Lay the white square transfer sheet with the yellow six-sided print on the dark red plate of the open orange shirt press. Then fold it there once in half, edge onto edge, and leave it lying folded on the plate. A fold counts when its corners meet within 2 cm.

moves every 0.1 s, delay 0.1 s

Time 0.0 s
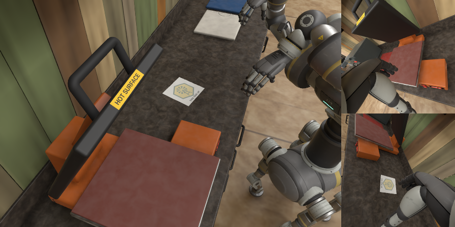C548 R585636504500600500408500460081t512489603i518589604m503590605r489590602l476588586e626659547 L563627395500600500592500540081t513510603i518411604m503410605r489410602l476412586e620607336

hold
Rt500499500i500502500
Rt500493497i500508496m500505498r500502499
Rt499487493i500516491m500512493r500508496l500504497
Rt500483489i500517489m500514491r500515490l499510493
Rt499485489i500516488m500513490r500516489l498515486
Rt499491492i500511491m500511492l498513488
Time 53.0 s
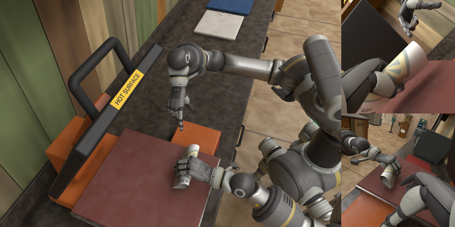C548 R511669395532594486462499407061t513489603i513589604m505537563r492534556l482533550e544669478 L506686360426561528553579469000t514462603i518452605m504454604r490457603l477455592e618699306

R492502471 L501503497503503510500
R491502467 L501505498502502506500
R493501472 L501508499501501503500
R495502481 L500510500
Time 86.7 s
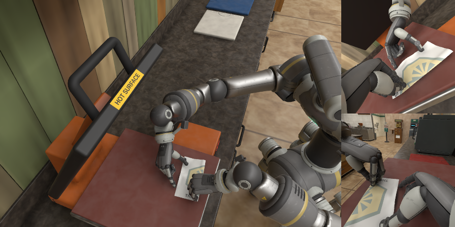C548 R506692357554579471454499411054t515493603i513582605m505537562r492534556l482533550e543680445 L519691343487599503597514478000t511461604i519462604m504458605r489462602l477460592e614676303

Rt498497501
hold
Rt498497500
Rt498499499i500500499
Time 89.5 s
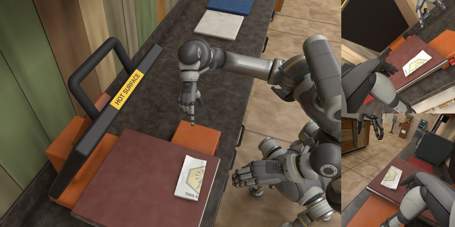C548 R521665400532594486463499407060t513490603i513589604m505537562r492534556l482533550e545669484 L553658333487599503597513478081t512511603i518413605m503410605r489410602l477412586e637662292

hold
hold
hold
hold
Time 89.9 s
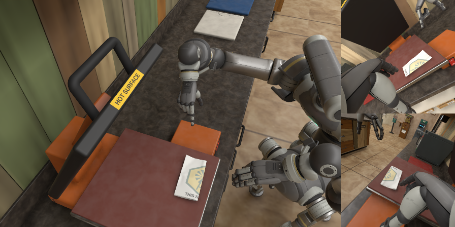C548 R521665400532594486463499407060t513490603i513589604m505537562r492534556l482533550e545669484 L554658333487599503597513478081t512511603i518413605m503410605r489410602l477412586e637662292

hold
hold
hold
hold
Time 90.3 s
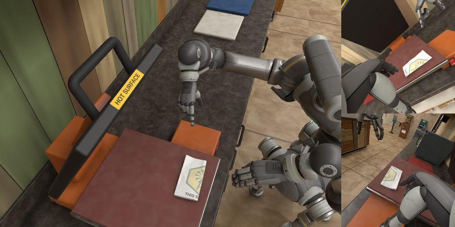C548 R521665400532594486463499407060t513490603i513589604m505537562r492534556l482533550e545669484 L553658333487599503597513478081t512511603i518413605m503410605r489410602l477412586e637662292

hold
hold
hold
hold
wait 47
done
